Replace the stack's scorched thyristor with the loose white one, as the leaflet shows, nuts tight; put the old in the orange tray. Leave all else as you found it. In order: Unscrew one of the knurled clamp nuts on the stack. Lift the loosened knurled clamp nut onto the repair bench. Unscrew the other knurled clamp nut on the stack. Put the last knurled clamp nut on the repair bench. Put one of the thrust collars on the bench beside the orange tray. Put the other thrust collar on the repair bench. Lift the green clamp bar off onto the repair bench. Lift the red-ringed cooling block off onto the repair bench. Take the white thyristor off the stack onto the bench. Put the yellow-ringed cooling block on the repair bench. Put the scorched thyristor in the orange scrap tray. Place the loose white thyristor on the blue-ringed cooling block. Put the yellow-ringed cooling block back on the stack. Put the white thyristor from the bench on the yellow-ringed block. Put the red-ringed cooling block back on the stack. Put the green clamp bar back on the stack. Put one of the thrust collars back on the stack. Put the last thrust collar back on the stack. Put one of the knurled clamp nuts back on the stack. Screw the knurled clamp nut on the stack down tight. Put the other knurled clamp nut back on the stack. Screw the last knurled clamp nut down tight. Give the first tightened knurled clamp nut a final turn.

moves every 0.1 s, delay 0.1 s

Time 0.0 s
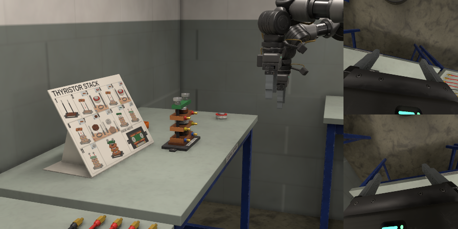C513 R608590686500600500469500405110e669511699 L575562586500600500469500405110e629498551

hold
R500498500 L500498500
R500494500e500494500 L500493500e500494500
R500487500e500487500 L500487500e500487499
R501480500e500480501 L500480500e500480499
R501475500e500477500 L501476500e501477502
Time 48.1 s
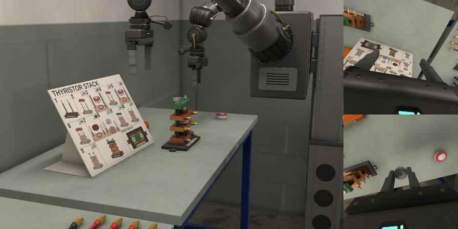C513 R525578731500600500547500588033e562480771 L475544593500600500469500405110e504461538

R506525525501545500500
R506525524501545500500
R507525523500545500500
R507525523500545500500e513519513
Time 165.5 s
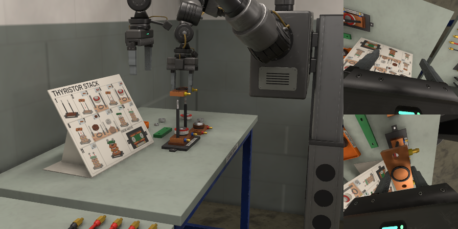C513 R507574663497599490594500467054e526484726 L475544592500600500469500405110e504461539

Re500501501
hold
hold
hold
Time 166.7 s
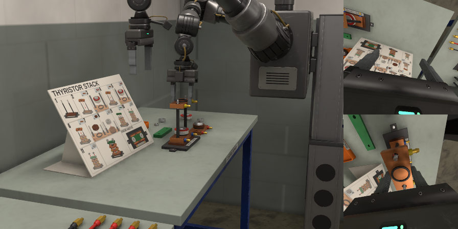C513 R507585663497599489594500467054e523493726 L475544593500600500469500405110e504461539

R501528500e494521497
R500531500e494524497
R501530500e495523498
R501527500e496521499
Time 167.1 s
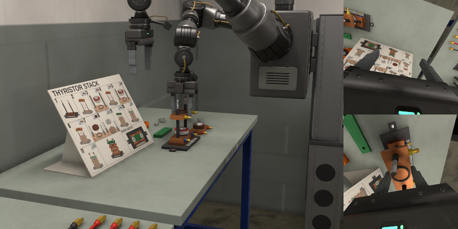C513 R507597663497599490594500467054e520501724 L475544593500600500469500405110e504460539

R501518500e497517497
R501510500e498510498
R501503500e500503500
Re500499499
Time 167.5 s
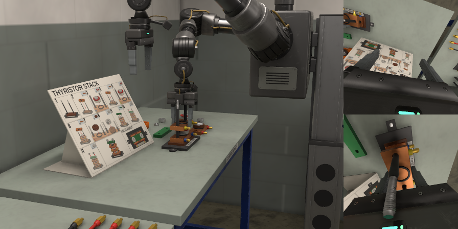C513 R507606663497599490594500467054e519509724 L475544593500600500469500405110e504460539

hold
hold
hold
hold
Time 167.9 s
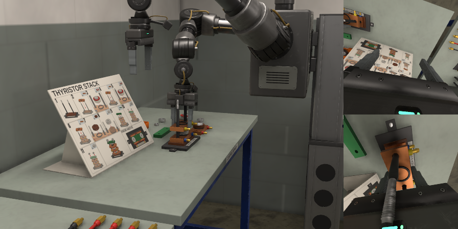C513 R507606663496599490594500467054e519509724 L475544593500600500469500405110e504460539

R501500500500501500516
hold
R501500500500500500500
hold
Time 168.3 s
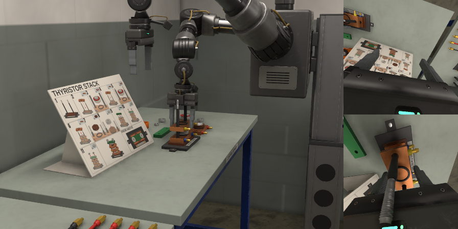C513 R507606663496599489594500466070e519509724 L475544593500600500469500405110e504460539

R500499500
R500491500
R500480500
R500464501e506470503
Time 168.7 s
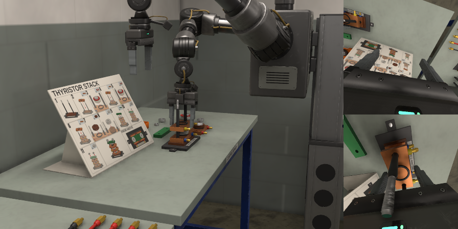C513 R507604663496599489594500467070e519508724 L475544593500600500469500405110e504460539

R501452500e509461504
R500442500e513454506
R501441501e515456505
R501446504500501500500e516461507
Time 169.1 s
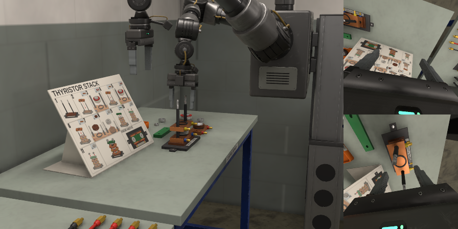C513 R507585663496599489594500467070e522494725 L475544593500600500469500405110e504461539

R501455509500502500500e517467512
R501471526501505500500
R503486542501508499500
R504496554501510499500
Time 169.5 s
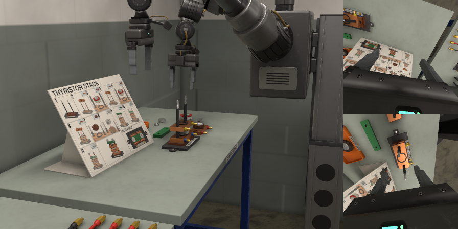C513 R508569669495599490593501463070e529481730 L475544592500600500469500405110e504461539

R504499560502511499500
R504501562502511499500
R505501561502511498500e529501542
R505504560502511498500e530503540
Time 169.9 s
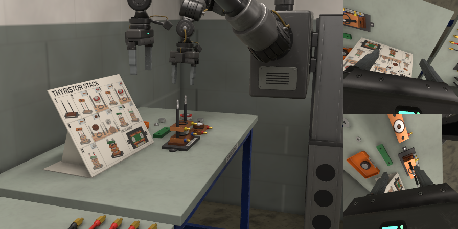C513 R509569693495600492586500449070e538482748 L475544593500600500469500405110e504461539

R505507559502511499500e529506536
R504514558502511499500e527513535
R504520557502511499500e524517531
R504526556502511499500e522521528
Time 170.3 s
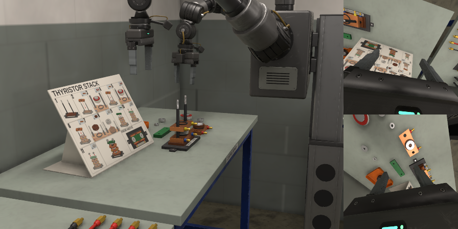C513 R511573715496600495578500437070e549484763 L475544593500600500469500405110e504461538

R504529553502510499500e521521526
R504530552501510499500e520523523
R504530552501510499500e520522521
R505530552502510499500e519520518
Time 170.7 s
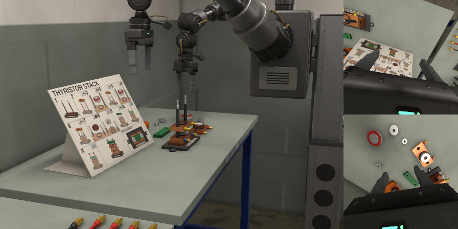C513 R513584737498600497568499427070e558493774 L475544593500600500469500405110e504461538

R505530552502510499500
R504531552502510499500
R503533549501509499500
R503538539501507499500
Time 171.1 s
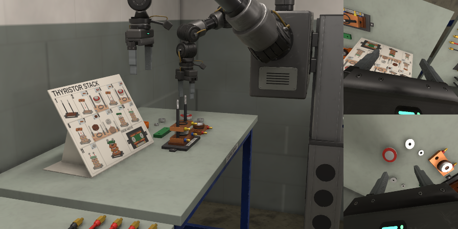C513 R514596757499600499558500418070e565501780 L475544593500600500469500405110e504461539

R502540525501505500500
R501534513501503500500
R500522504e496510499
R499509499
